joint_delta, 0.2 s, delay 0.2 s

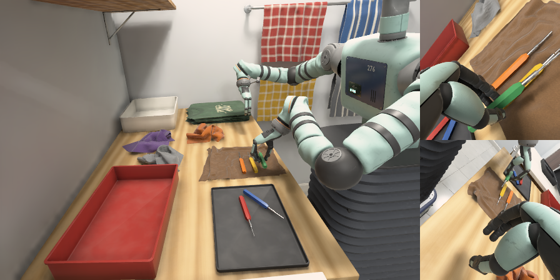R joints 14 66 4 106 137 -108 -30, 394 -361 885, 0 0 -100, 8 100 0, 34, tips 13 16 104, 18 62 105, 3 62 105. L joints 63 25 -68 118 70 -130 136, 413 -8 834, -1 1 -100, -100 1 1, 11, tips 12 -27 104, 18 -50 106, 3 -52 105. Torso joints 211. Base. Camera 619 715 1258, -4 -90 -43, -100 6 -5

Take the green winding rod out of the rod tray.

R500500500501500500501501t500500500i500499500m500500500 L503428477436471499518489t501486496i499511496m500505498 B500500500
